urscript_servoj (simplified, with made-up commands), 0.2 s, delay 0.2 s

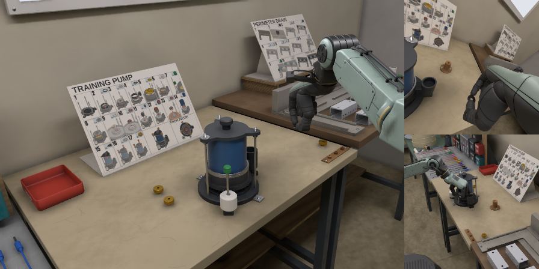R joints 25 -11 119 0 -70 6, 476 -158 150, 4 5 -100, 87 -50 1, 6, tips 23 37 129, 24 72 131, 8 53 81, -13 50 71. Torso joints 820. Base. Camera -97 508 516, 78 -48 -40, -54 -84 -6
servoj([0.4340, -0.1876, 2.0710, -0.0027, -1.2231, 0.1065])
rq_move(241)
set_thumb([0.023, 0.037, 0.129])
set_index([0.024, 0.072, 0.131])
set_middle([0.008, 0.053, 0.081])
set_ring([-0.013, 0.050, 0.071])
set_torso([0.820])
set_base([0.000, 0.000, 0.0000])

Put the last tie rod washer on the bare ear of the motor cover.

servoj([0.1158, -0.1948, 2.1939, -0.3277, -1.4364, 0.6677])
rq_move(255)
set_thumb([0.022, 0.040, 0.128])
set_index([0.024, 0.068, 0.129])
